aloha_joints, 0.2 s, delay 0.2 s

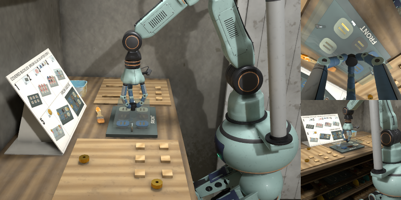R joints -2 8 113 1 49 -104, 397 17 81, -2 1 -100, -27 96 2, 24, tips 0 -18 146, 18 11 146, -18 11 146. Torso joints 150. Base. Camera 361 1170 539, -3 -93 -36, -100 2 3
[-0.034, 0.135, 1.975, 0.010, 0.852, -1.813, 0.17, 0.000, -0.018, 0.146, 0.018, 0.011, 0.146, -0.018, 0.011, 0.146, 0.150, 0.000, 0.000, 0.000]

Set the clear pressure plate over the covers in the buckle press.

[-0.036, 0.136, 1.985, 0.010, 0.840, -1.812, 0.07, 0.000, 0.002, 0.135, -0.008, -0.005, 0.129, 0.008, -0.003, 0.129, 0.150, 0.000, 0.000, 0.000]
